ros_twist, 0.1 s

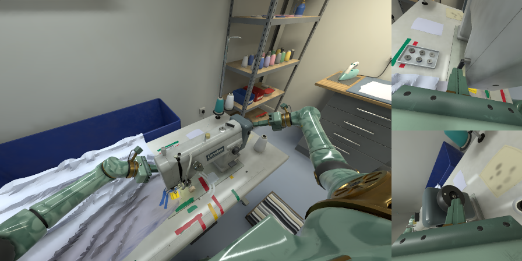R 465 -577 218, 69 51 -51, -1 -70 -71, 0. L 509 -64 119, 1 -82 -58, -100 -5 5, 0. Base. Head -28 42. Camera 123 -39 672, 66 -35 -67, -47 -88 0

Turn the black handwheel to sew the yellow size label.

right_twist: {linear: {x: 0.084, y: 0.020, z: -0.160}, angular: {x: 0.00, y: 0.00, z: 0.00}}
right_gripper: {position: 0.000}
left_twist: {linear: {x: 0.000, y: 0.000, z: 0.000}, angular: {x: 0.00, y: 0.00, z: 0.00}}
left_gripper: {position: 0.005}
cmd_vel: {linear: {x: 0.000, y: -0.003}, angular: {z: -0.02}}
head: {pan: 0.00, tilt: 0.00}
